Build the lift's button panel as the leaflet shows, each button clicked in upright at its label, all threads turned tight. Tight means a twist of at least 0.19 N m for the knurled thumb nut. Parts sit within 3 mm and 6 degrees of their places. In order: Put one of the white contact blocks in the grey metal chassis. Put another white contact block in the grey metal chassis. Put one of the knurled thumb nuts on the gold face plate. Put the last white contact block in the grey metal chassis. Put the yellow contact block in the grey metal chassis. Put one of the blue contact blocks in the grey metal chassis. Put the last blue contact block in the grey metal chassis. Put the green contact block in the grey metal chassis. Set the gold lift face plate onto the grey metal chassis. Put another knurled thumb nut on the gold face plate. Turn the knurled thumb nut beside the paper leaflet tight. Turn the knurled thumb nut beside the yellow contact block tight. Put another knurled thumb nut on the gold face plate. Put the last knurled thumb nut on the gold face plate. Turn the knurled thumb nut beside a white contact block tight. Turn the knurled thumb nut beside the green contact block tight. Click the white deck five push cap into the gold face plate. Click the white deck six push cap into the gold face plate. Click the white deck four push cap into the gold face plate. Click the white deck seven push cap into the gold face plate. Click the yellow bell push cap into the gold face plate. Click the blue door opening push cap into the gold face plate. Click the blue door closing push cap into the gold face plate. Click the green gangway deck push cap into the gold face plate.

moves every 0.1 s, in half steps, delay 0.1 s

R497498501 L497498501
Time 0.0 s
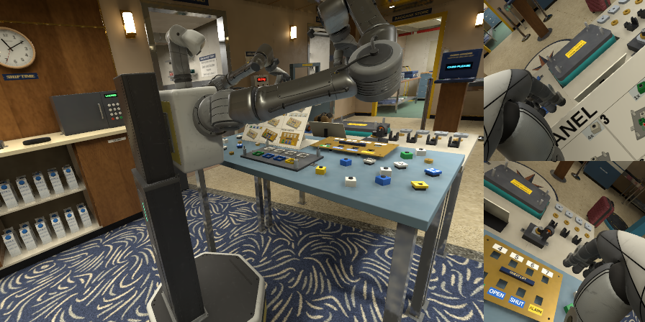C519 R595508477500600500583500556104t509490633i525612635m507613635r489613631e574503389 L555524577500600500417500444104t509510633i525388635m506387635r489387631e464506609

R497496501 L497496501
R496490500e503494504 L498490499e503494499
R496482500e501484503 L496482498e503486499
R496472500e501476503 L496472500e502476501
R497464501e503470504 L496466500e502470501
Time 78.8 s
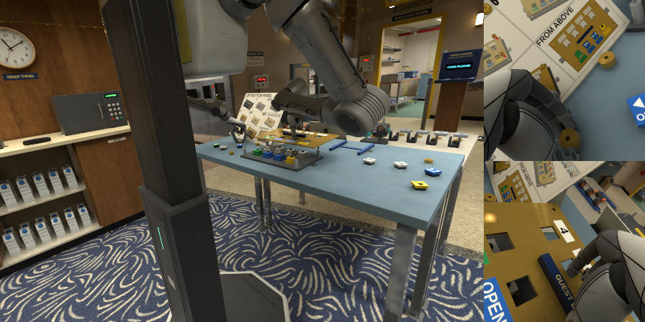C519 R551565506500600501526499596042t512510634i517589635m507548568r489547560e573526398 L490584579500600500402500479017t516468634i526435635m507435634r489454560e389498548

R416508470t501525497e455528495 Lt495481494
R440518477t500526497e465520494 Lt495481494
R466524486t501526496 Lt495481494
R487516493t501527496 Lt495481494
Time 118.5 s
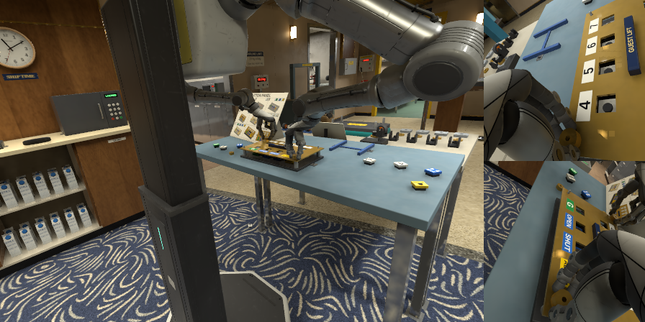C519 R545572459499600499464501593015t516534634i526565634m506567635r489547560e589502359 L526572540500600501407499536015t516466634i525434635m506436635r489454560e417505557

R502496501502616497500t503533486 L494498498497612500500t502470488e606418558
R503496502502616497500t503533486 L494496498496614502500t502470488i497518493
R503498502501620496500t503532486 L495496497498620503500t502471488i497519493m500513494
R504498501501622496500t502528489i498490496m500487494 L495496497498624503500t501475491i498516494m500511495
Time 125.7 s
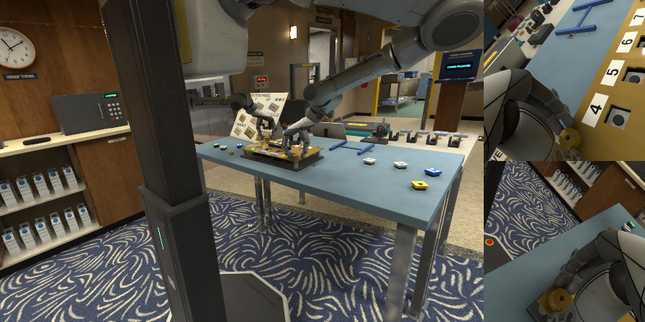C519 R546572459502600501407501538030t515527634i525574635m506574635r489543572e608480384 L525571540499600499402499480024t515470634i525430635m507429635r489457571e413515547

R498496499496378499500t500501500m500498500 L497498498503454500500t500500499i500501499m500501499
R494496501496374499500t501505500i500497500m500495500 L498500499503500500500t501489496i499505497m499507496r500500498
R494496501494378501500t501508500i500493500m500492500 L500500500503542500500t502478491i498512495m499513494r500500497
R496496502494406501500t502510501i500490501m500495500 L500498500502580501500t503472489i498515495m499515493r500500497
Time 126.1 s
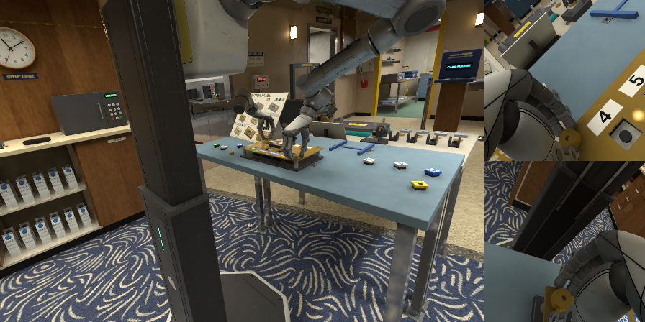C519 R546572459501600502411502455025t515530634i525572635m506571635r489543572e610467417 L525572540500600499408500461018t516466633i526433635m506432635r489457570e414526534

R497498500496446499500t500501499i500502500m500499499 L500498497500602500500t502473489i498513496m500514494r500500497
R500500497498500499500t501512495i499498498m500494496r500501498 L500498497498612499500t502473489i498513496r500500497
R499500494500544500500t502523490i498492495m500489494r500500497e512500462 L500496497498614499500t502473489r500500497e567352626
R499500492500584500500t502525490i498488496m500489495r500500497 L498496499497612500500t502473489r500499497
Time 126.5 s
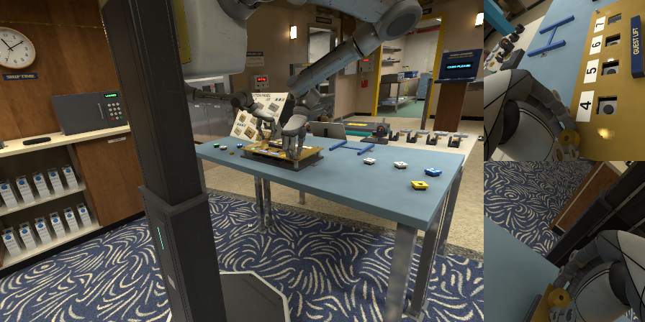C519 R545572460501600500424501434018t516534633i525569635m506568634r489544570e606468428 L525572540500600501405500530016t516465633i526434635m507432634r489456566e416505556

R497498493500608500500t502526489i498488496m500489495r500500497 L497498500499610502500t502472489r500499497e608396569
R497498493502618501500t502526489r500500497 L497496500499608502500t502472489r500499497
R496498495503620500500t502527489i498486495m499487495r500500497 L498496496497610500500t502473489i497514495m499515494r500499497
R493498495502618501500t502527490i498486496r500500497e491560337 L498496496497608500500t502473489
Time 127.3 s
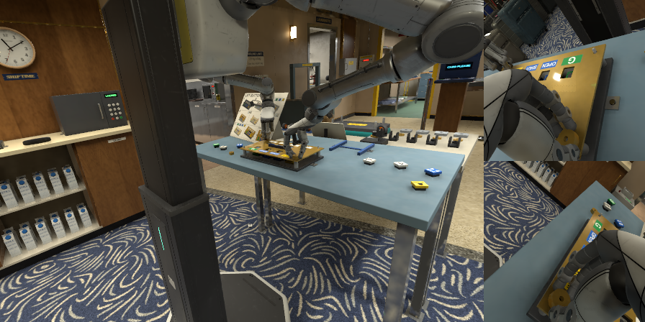C519 R545572459501600499432501573015t516534634i525567634m505565634r489544562e604486375 L525572540501600500521500598016t516466633i526434635m506433635r489454561e453483571

R494498501504618498500t502529488r500501499 L497496498500572503500i500499500m501498500
R494498501504624498500t502529487r500502499 L497498500502540501500t500498499i500498500
R496498502504628498500t502529488e299642455 L497498500500494500500t500498499i500498500m500498500
R498498503502628497500t502529488 L497500500500452500500t500501499i500496500m500496500
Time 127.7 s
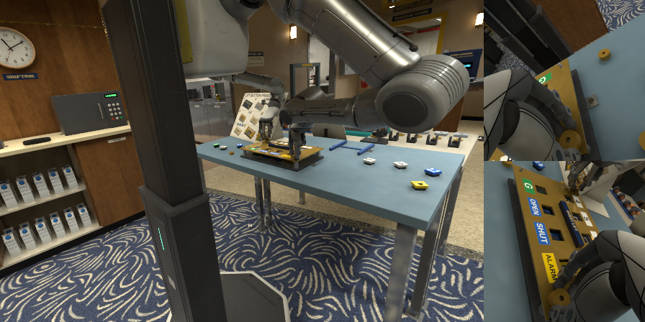C519 R545572459499600500508500600015t516535633i526568635m505565634r489546560e574513351 L525571540500600500558500581022t515469634i526432635m507431635r489455561e466483568

R497496505501628496500t502529488e291614538 L496500502500416500500i500496500e438502515
R499496504500628497500t501519493i499492497m501494497 L498500503500396500500
R500498503500628497500t500505499i500498500m500499500e311570599 L498498503498388499500t500501500r500500502
R500498503500618497500t500501500i500501500m500501500 L497498500498386499500i500498501m500499501r500501505
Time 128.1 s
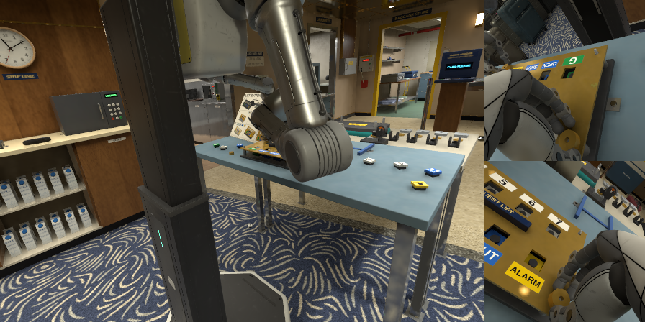C519 R545572459499600500583501556016t516534633i526567634m506565634r489547560e532536356 L525572540499600501502499600026t515470633i526428635m507427635r489455562e455483570

R499496502500588497500t500501500 L497500500501386498500t500502501r500501506
R500498500500546497500t500501499i500502500m500501500 L500500497501386498500t500500501i499501500m500502500r500501508e394516491
R500498497500496497500t500501499i500502500m500501499e511500498 L500496493500388497500t500496501i499505500m500501500e380574454
R499498494500452497500t500499499i500504500m500503499e563490454 L501494491499396494500t501493501i500501500r500500503e387610427
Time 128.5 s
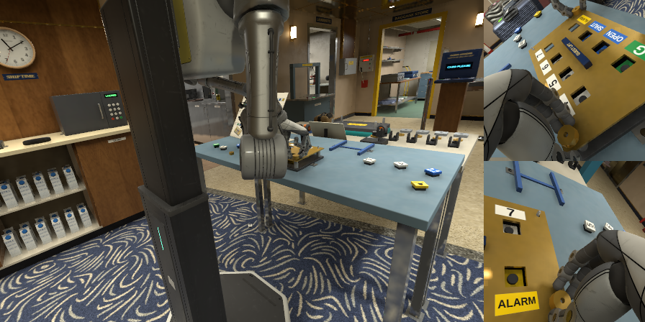C519 R545572460500600500600500510021t515531634i526569635m506567635r489547560e508542372 L525572541498600500429498571028t515472634i526427635m507427635r489457570e434485571

R499498494500416500500t499496499i500505500m500506500r500498504 L498496496501422496500t502491500i500499500
R501498496500396500500t499495500m501506501r500497507e642458412 L500496497502452497500t500495499i500504499m499505499r500500499
R502500497500388500500t499497501i500501501m501503501r500497507 L502500497t501487495i499511498m499511497r500500497
R501500498500386503500i500500501r500499506e683422436 L505502496501492498500t502477490i498516496m499517494r500500497
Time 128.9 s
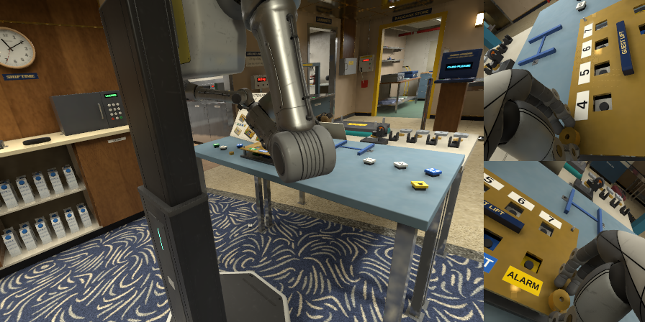C519 R545572459502600500577499564030t515527633i526574635m506574634r489544566e527538359 L525571540499600499404500530019t516464634i526430635m507428636r489457571e417501559

R500498500500386503500r500500504 L501500498t503471487i498515495m500516493r500500497
R500496497500386503500t500501500 L498500499501508498500t503469487m500514494r500500497
R500496497500386503500e690374520 L500500497503530500500t503469487r500500497
R500498497500386503500r500500501 L500500497502548501500t503470487r500500497
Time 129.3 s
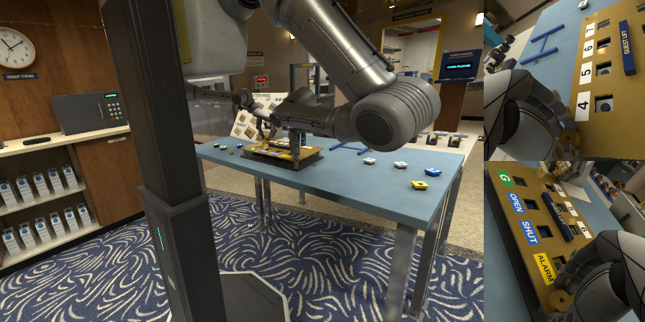C519 R545572459502600500507500600031t515527634i526574636m507574635r489544571e563521350 L525571540500600500405500532015t516464633i526434635m507432635r489456567e417503559

R501498498499388504500 L500498500500556500500t503471488r500499497
R504498498498390503500t500502500i500497500m500499501 L500498500498556499500t503471488r500499497
R504498498498392503500t501505500i500494500m500495500e619366639 L500498500498558499500t503471488r500499497
R503498500498398503500t501508500i500491500m500492500 L502498501499558502500t503471488
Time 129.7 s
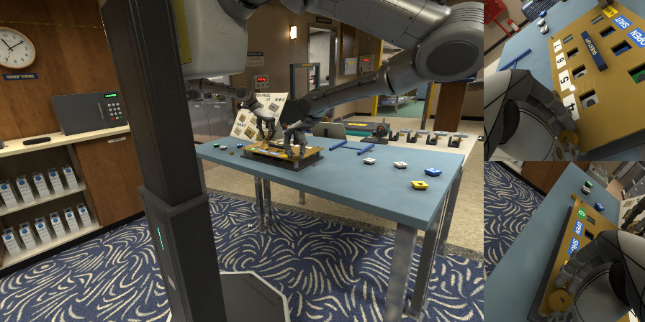C519 R545572459502600501434501575028t515528634i526572636m507573635r489544571e597494366 L525572540500600500424500565014t516464633i526436634m507431635r489456563e425491567

R501496498498420503500t502510500i500494500m500495500 L503498502499560502500t503472488i498509497m500516493r500499498
R503496500499448502500t500499500m500495500 L506498502500558500500t502473488m500518492
R501498498499474502500t500505498i499494498m500497498 L507496500500538500500t502473489i498507498r500498499
Rt501517494i498488496m500491496r500500497 L508496499500516500500t503473488i498510496
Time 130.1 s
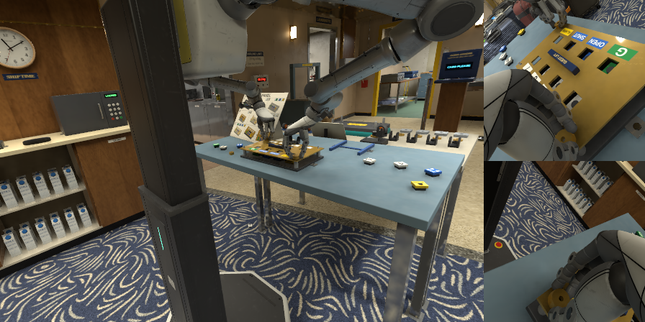C519 R546572459501600501406501535019t516532635i526568636m507568636r489544571e610474390 L524572540500600500454500589012t517462633i525438634m507429636r489454560e435486571

R500498497497498500500t503529489i497483494m499487494 Lt502474489i498510496m499518493
Rt503530488i496482493m499486493r500500497 Lt502474489
Rt503527490i496483494m500486494r500500497 L510496500501502498500t502474489
Rt502521493i497486495m500490496r500500497 Lt502474489
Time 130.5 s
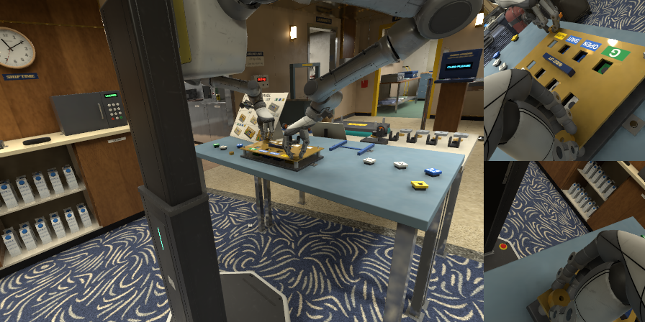C519 R546572459501600500406501533015t516535634i526566636m506566635r489544568e610473393 L524572540499600499456500590011t517462633i525439633m507429636r489453560e437486571

Rt502521493r500500497 Lt502474489
Rt502521493r500501497 Lt502474489
R500498497502514501500t502521493r500501497 L513496499501514498500t502474489
R498500499502536501500t501521493r500501497 L513496499501536498500t502474489
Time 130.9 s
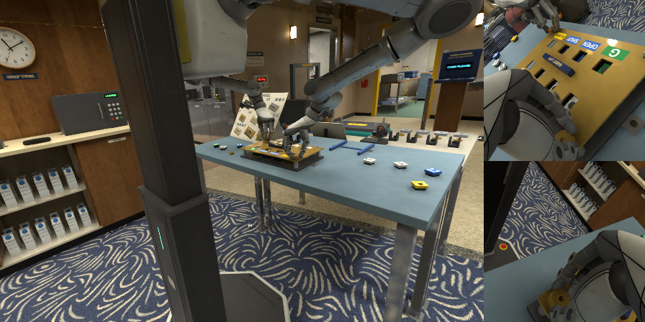C519 R545572459501600500407501536015t516534634i526566636m506565635r489545563e610474392 L524572540499600499459500591011t517461633i525439633m507429636r489453560e438486571

R496500499500564500500t501522492 L513496499501540498500t502474489
R496500499502588501500t502526491i497486495r500501498 L514496498500524500500t502475489
R497500498503604500500t503531487i497484494m500489495 Lt502475489
R498498499503612500500t503533486r499501499 Lt502475489
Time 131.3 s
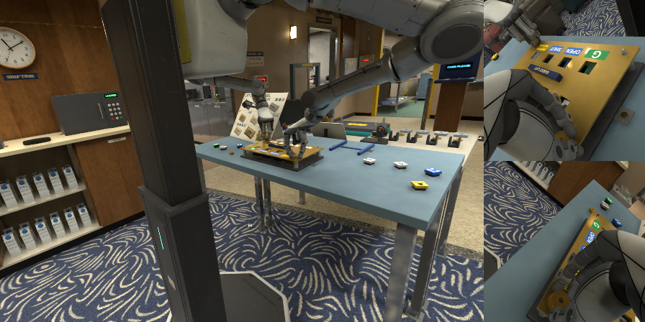C519 R545572460500600499433501574015t516533634i526565635m506564634r489545561e603486375 L523572540499600499476500597007t517460632i524444632m506429636r489453560e442486571

R497498500503614500500t503533487 Lt502475489
R497498500504614498500t503532487 Lt502476489i499503499
R498498499504616498500t503532487 Lt502476489
R500498500504616498500t503533487 Lt502476489
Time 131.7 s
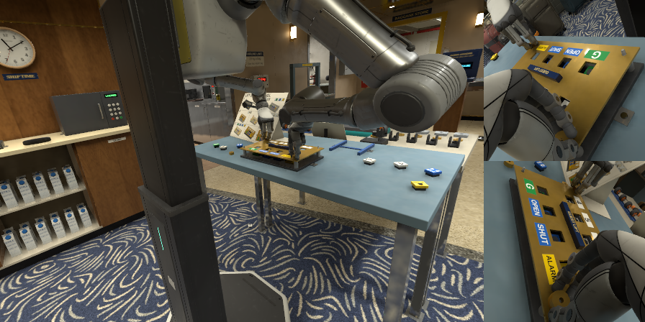C519 R545572459500600499506501600015t516533634i526565635m506564635r488546560e574513352 L523572540499600499476500597007t517460632i524444631m506429636r489453560e442486571

R499498502501616498500t503532487m500488494 Lt502476489
R499498502501616498500t503532487 Lt502476489
R500498500501616498500t501518494i498491497m500493497e315570580 Lt502476489
R502498501501616498500t500502500i500499500m500499500 Lt502476489
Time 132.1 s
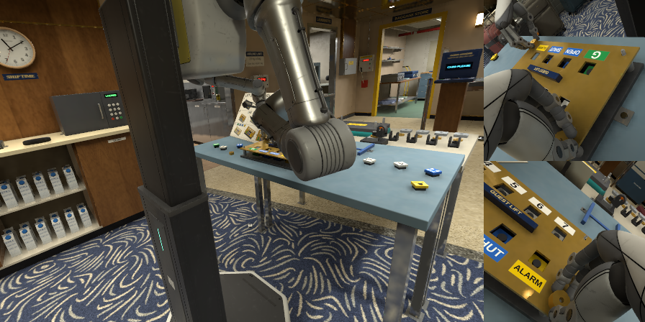C519 R545572459499600500576500565015t516534634i526565636m506565635r488546560e534535354 L523572540499600499476500597007t517460632i524444632m506429636r489453560e443486571

R500498500500602497500t500499500i500501500m500499500e366532601 Lt502476489
R501498498498574499500m500500499 Lt502476489
R502500497498542499500t500500499i499501500m500499499 Lt502476489
R501500496498518499500i500501500m500499499 L516494494t502476489
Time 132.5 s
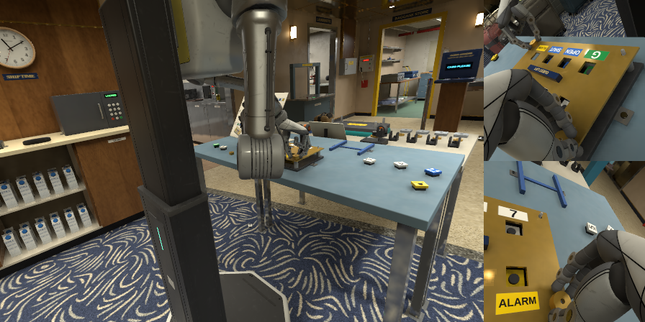C519 R545572460500600501600500509019t515531634i526566636m506568636r488546560e507542372 L523572540499600499476501597007t517459632i524444632m506429636r489453560e443486571

R501500496t499497500i500505500m500503500 Lt502476489
Rt499494500i500508500m500506499r500498505 Lt502476489
Rt499496500m500507499r501497507 Lt502476489
Rt500499500m501504500r501498507 Lt502476489
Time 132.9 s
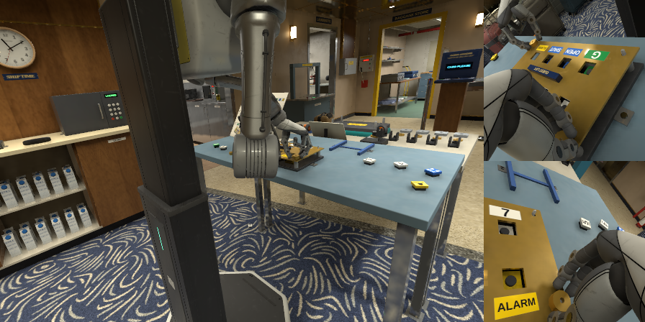C519 R545572460501600500600499504029t515527634i526572636m506572635r489545563e505542374 L523572540499600499476500597007t517460632i524444632m506429636r489453560e443486571

Rm501501501r500500506 Lt502476489
R504500498r500500504 Lt502476489
Rm500499500 Lt502476489
Lt502476489
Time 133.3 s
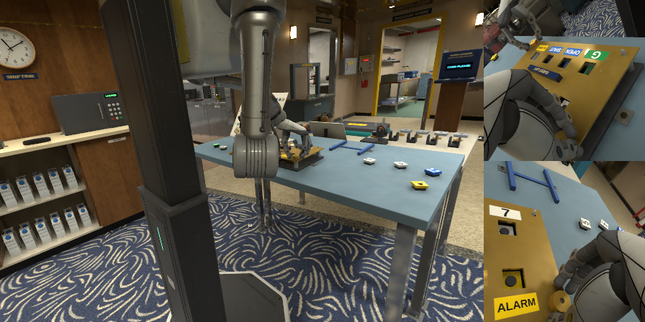C519 R545572460501600500600499504031t515527634i526574636m507575636r489543571e505542374 L523572540499600499476500597007t517460632i524444632m506429636r489453560e443486571

Lt502476489
Lt502476489
R502500497502498501500 Lt501481492i500503499m500515494
R501500496500478500500 Lt500492497i500501499m500506498
R499500494500452500500e554494448 Lt500501500i500499500m500500501
R501500496500424500500 L515494496m500499500
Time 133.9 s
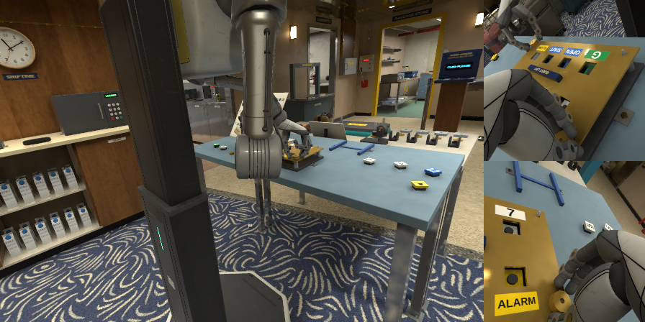C519 R545572460501600500599499514031t515527634i526574636m507574635r489543571e506542373 L523572540499600499476500597009t517462632i524444632m506428636r489453560e443486571

R503500495502402501500e634468409 Li500499500
R503498495502388501500 Lt500498499i500498500m500499499
R502498497502384501500e682428424 L515494496501498498500t500499499i500496501m500497500
R502498497500386503500 L522494496501482496500t499505500i501488503m500494500r500501503
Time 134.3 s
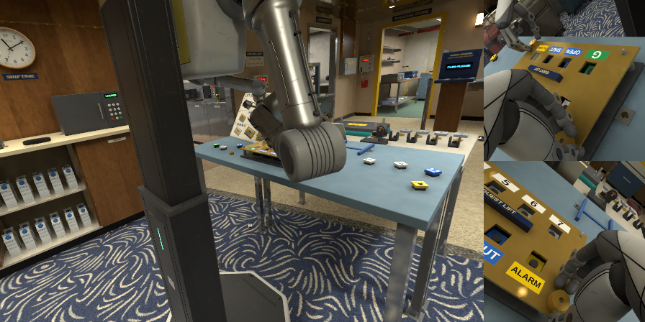C519 R545572459501600500567499574031t515527634i526574636m507574635r489543571e530536356 L524572540499600500476500597013t516464633i524444631m506427636r489453560e443486571

R502498497500386503500t500501500i500497500m500499500 L531494495502458494500t499508501i500482504m500496500r500501505
R502498497500386503500t501504500i500494500m500495500e695382509 L532496496502430494500t499508501i500477505m500500499r500501506
R505498496500390503500t501507500i500491499m500492500 L531496495502408497500t500501501i500485505m500503499r500503508
R510498497500414503500t502510500m500490500 L510502497500398500500t501494501i500496501m500506500e413540474
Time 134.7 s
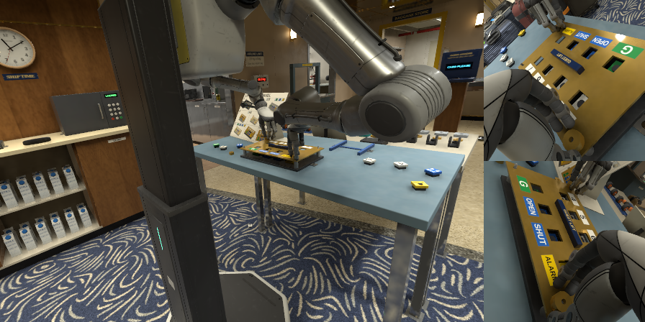C519 R545572459502600500493500600025t515529634i526570636m507571635r489543571e568517350 L527571540500600501445500583032t515472634i525425635m506423635r489455566e438486570

R502496497500444503500t500503500i499494500m500495500 L497496493498400496500t500499500m500508500r500501504e404574449
R495498497499472502500t500499500i499498500m500500499 L491494491499422494500m500510500
R492498497t501510497i498492498m500496498r500500499 L493496490499448494500t501492499i500502500m500500499
Rt502524492i498487495m499491496r500500497 L501498491501472496500t502482496i500507498m500501498r500500498
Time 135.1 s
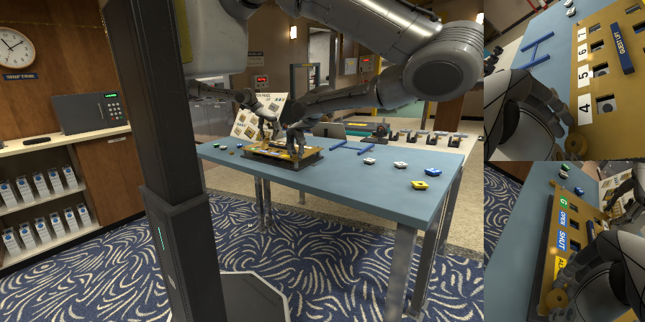C519 R546572460502600500459501591019t515532634i526568636m507566635r489543571e588502357 L528571540500600500407500537030t514475635i525425636m506433635r489456571e422497563

R501500498500502503500t504533486i497484493m499486493 Lt503471492i499512497m500506496r500500497
R500500500500520503500t503532487i497484494r500500497 L506498492t504462487i498515496m500512495r500500497
R498498499502544501500t503532487i497483494m500486494r500500497 L506496492501502498500t504463487i499510497r500500497
R498498499501558498500t503532487r500500497 L508496489501522498500t504464486r500500497
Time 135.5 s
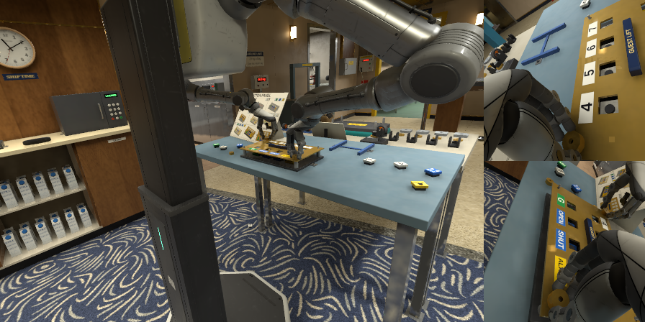C519 R546572460500600500467500594015t516534634i526566635m506564634r489543567e587503357 L527572540501600501405500530017t515471635i524436633m506440631r489456568e418502559

R498498499501560498500t503532487r500501497 L508498489500544500500t504465486i499508497m500502499r500500497
R497498500502560501500t503532486i497485494r500501497 L508498489498556499500t504465487r500499497
R498498499502562501500t503533487r500501497 L508496489498558499500t504467487r500499497
R497498498503562500500t503533486i497486495m498487494e399566494 L507496487498558499500t503467487r500499497
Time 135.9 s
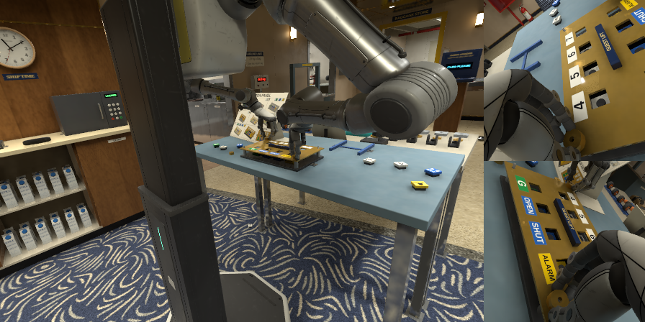C519 R546572460500600500507500600015t516533634i526565635m508564635r489544563e569516350 L527572541501600501417500556014t515469634i525435633m506442630r489456564e425493566

R497498498501560498500t504533486r500501498 L505496489499560502500t503467487i499509497m500499501r500499497
R497498498501542498500t504533486 L505494489499560502500t503468487
Rt503532486i496485494m500490495r500502499 L507494487499558502500t503469488r500499499
Rt503531487i496484494m500492496 L505496486497540500500t503470489m500501500r500499499
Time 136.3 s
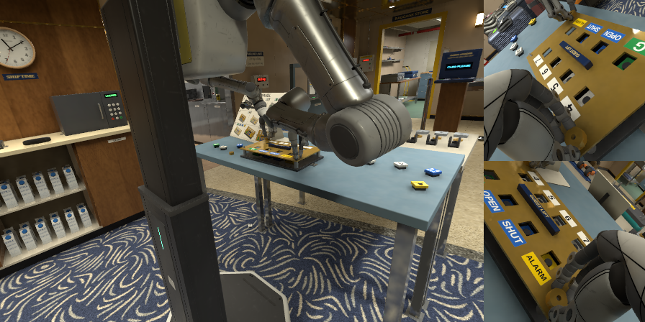C519 R546572459501600500539500592013t516534634i527566636m506561634r489546561e552527349 L528572541502600502447500585012t516466633i525434634m506441630r489454561e436484572

Rt503531488m500493497 Lt502473489i498511496
R493498503t503531488 Lt502473489
Rt503531488m500494498 L497496488t502473490
R493498503502506501500t503529488i496484494 L497496488500504500500t502473490
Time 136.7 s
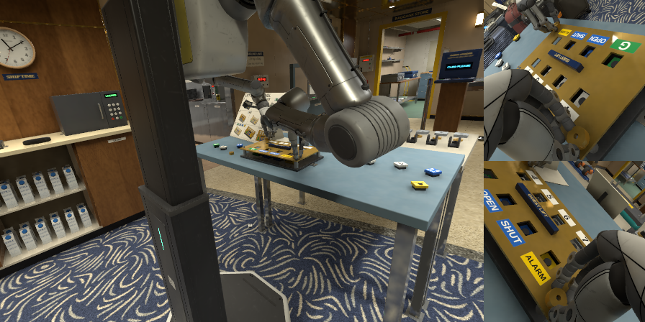C519 R546572459501600500539500592013t516534634i527566636m506560634r489547560e551527349 L528572541502600501458500591010t516465633i524435634m506442630r489454560e441484572

R493498503502524501500t502529489m501495498 L497496488500522500500t502473490
R493498503502542501500t502528489i496485494 L497496488499540502500t501473490
R493498503502538501500t502528490i496485495m500496498 L497496488499536502500t501473490
Rt502528490 Lt501474489
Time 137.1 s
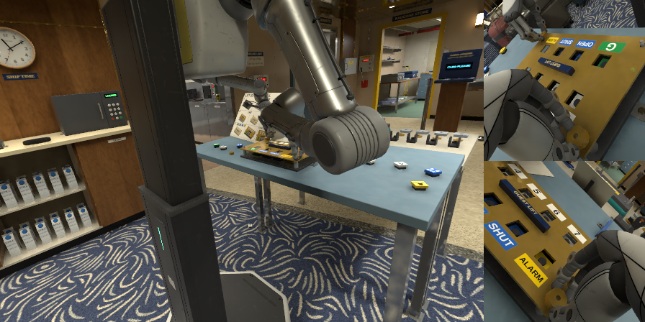C519 R546572459500600500555500584015t516533634i527567636m507561634r489547560e544530350 L528571540502600501474500597010t516465634i524434634m506443630r489454560e444484571

Rt502528490i496485495 Lt501474489
Rt502529489m500493497 Lt502470489i499516495m500504499
R496500502500504500500t502529489i497486495 L495496489499502502500t501471489
R496500502500520500500t502529489 L495498489499520502500t501471489i499516494
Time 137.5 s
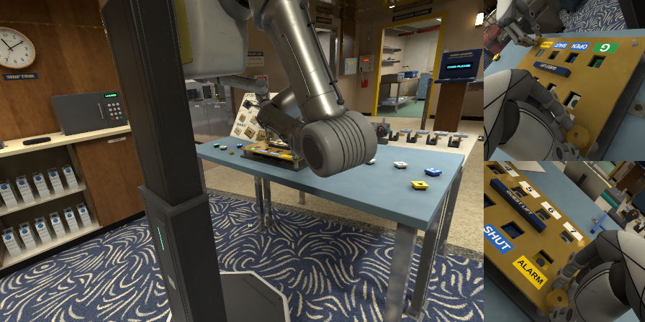C519 R546572459500600500558500581015t516533634i527566636m506562634r489547560e540532351 L528571540502600501478499597009t516464634i524434634m506445630r489454560e447484571

R498500503500540500500t502530489e443526528 L495498489499540502500t501470488
R499498502501552498500t502529489 L494498491499552502500t501471489
R499498502501554498500t502530488i496487495 L490498493500554503500t503470487i499513495m500501500
R500498500501554498500t502529489 L487500494500554503500t503474489i499513496
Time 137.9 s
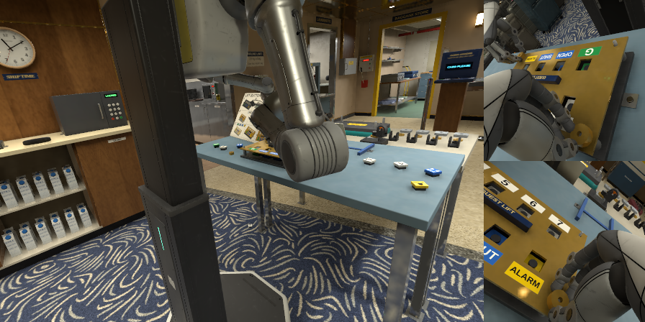C519 R546572459500600500580500560015t516533634i527565635m506563635r489547560e526537357 L530571539502600500509499600000t517457632i524435634m506447629r489454560e456484570

R498498503500552500500t502529489e434524551 L486502495500550503500t502479491m500500501e547496492
R498498503500538500500t502530488 L486506500500534503500t501483493i500509498
Rt502525491i497488496m500495498 Lt501485494i500507498m500500501
Rt500510498i499495499m500499500 L485504507500504503500t499494497i501502499m500496501r500501502
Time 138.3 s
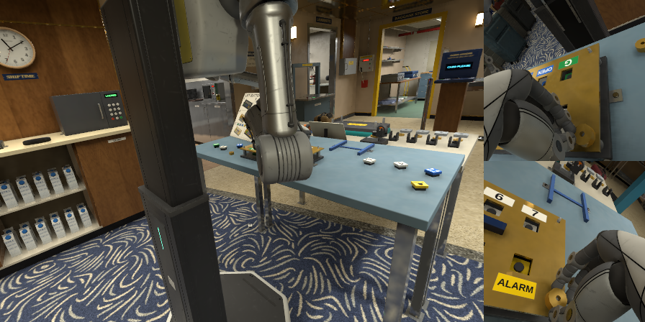C519 R546572458500600500592500539013t516534634i527566636m506560634r489547560e517540363 L530570538502600500532499595000t519451631i523439634m506445631r489454560e462483569

R497496508t500499500i500499500m500502501 Lt497510502i502493501m500487504r500503506
Ri500500499m500502501 Lt496522503i502487501m500482504r500502507
Rt500500499i500501499m500503500 Lt496524504i502485502m500484503r500501506
Rm500503500 Lt496523503i501489501r500500506
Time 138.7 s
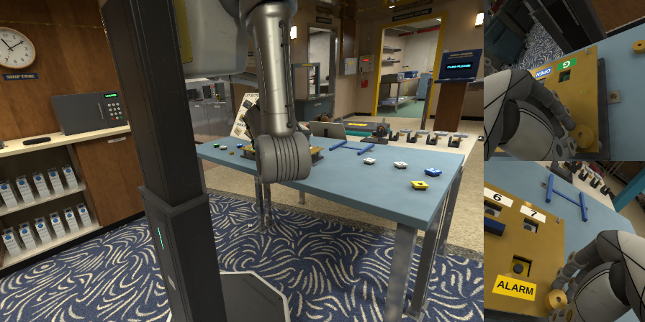C519 R546572459500600500592500538018t515530635i527567635m506561635r489547560e517540363 L529570539502600500533499594015t517460632i525430635m507430635r489456566e462483569

R497494505t500499500i500503501m500504500 L497500500t498512501i500497500
R498476503t499496499i499506500m501510500r500499503 L500478497t500502500
R503454502t499493500i499508500m501512500r500497506 L497458500500498500500t501497500i500501500
R524436507500490500500t499495500r500497507 L481454526500476500500
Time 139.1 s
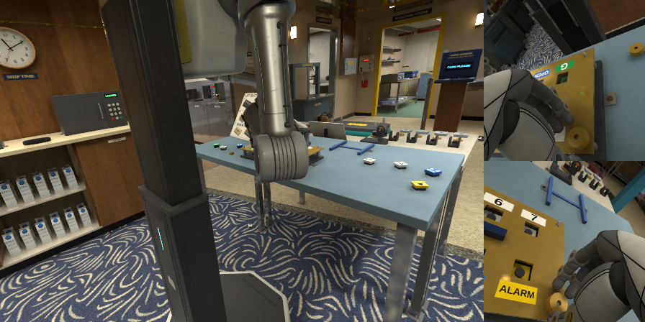C519 R546569460500600500592500538027t515527634i526572635m506570635r489546562e516541364 L528569539501600500533499594037t514477634i526424635m507424635r489456571e461482569

R550430519500478500500t500500501i499502500m500502500r500499506e568506532 L462468554500452500500t500500499i500498500m500498500
R583448532501466498500t500499500i500503500m500502500r500500504e609496526 L449494574498434499500t500502500
R603474539498458499500t499497500i500505500m500504500r500500503e629482511 L449516579498430499500
R617490525500452500500e635462483 L464534558500448500500
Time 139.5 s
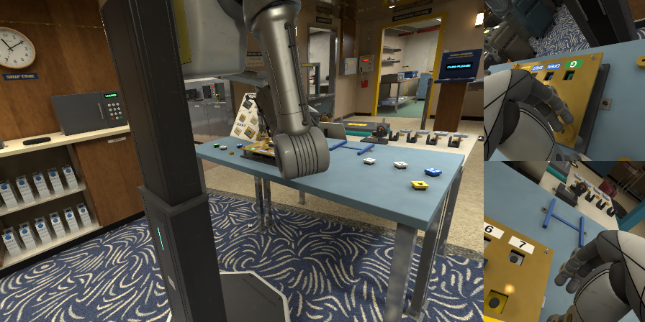C519 R558558464500600500584499554037t514524634i526577635m507577635r489544570e528541369 L520564551501600500499500600038t514476634i526422635m507422635r489456571e447477574

R624494505500448500500e636442454 L481540530500472500500
R620498470503448500500e626422420 L495528507
R612498442503448500500 L500510497
R598498425503450500500
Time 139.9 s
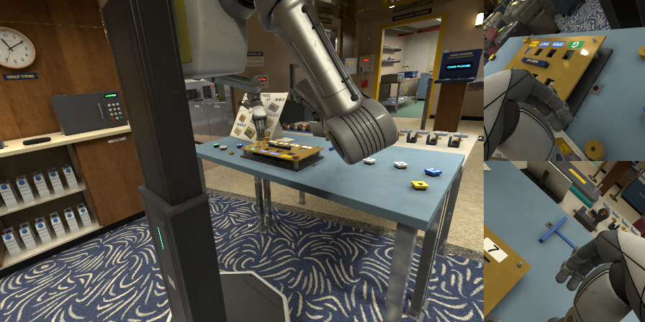C519 R585557462500600499556500583043t514521634i526581635m507581635r489544571e560525355 L517571557501600500480500598039t514477634i526422635m507422635r489456571e439480573

R586498421503456500500
R567498430502466501500
R550498447500476500500
R528500471500486500500
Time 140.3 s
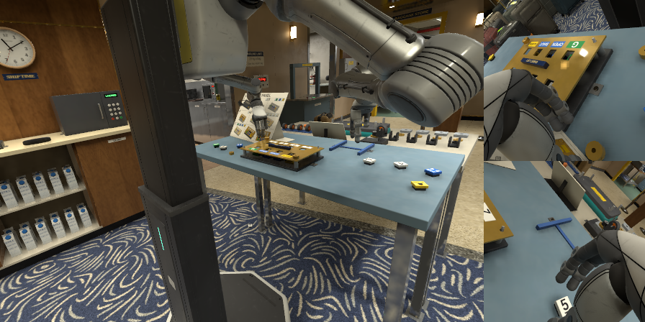C519 R599557449501600500532500595043t514521634i526581635m507581635r489544571e573504339 L517571557501600501480500598039t514477634i526422635m507422635r489456571e439480573

hold
hold
R497498498
hold
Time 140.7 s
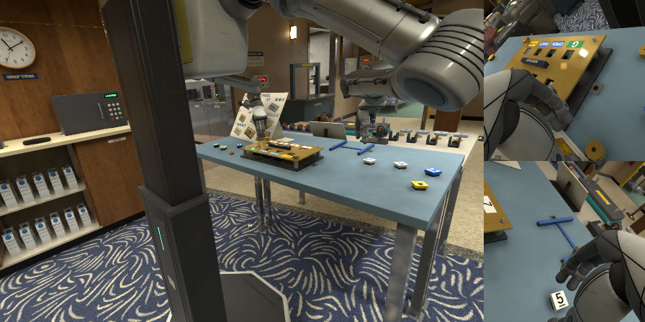C519 R601557447500600500530500595043t514521634i526581635m507581635r489544571e573502337 L517571557501600500480500598039t514477634i526422635m507422635r489456571e439480573

hold
R497498500
R496498499
hold
hold
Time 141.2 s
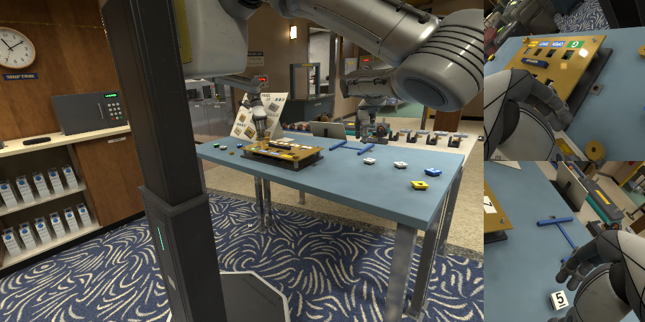C519 R600557447500600500530500595043t514521634i526581635m507581635r489544571e573502337 L517571557501600501480500598039t514477634i526422635m507422635r489456571e439480573

hold
L489526502499498502500
L480552503499496502500t500497500i500501500m500502500
R497498500 L484562501t501494500i500504500m500505500e512532487
